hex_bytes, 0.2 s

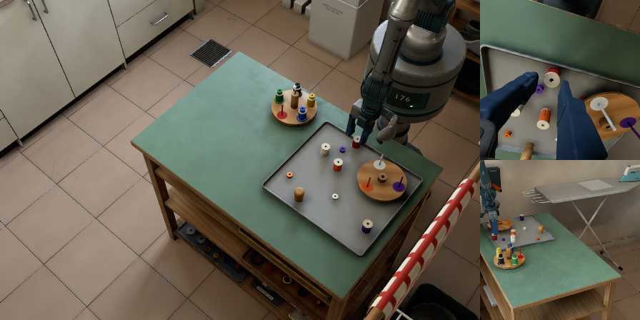R 370 1448 1106, -6 100 -6, 73 0 -69, 38. Base. Camera 2331, -3 81 58, 100 4 0

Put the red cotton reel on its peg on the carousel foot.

80E80089B7FF8078019AE800800800
